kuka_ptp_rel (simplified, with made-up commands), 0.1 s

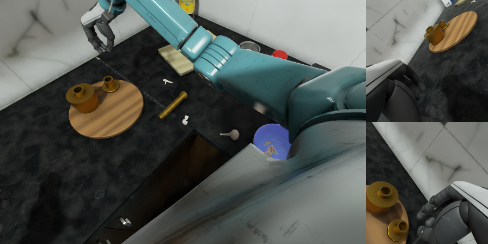R joints 66 14 -27 70 -136 82 173, 650 -142 202, 1 5 -100, 84 54 3, 8, tips 12 35 121, 24 58 127, 3 58 125. L joints 22 79 -46 135 27 -39 47, 395 257 81, 16 -7 -98, -88 43 -18, 18, tips 17 -24 106, 17 -70 108, 6 -44 74. Torso joints 321. Base. Head -37 57. Camera 119 -42 543, 43 -32 -84, -60 -80 0

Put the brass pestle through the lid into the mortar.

R: PTP_REL {A1 -5.09, A2 -0.55, A3 4.88, A4 5.61, A5 -2.63, A6 2.30, A7 -0.06}
R: GRIP(22.3)
R: SET_thumb({thumb_x 0.9, thumb_y -1.4, thumb_z 0.3})
R: SET_index({index_x -0.7, index_y 1.9, index_z -0.3})
R: SET_middle({middle_x 0.5, middle_y 2.6, middle_z 0.0})
L: PTP_REL {A1 -0.01, A2 0.03, A3 0.00, A4 -0.01, A5 0.00, A6 0.05, A7 0.01}
L: GRIP(17.8)
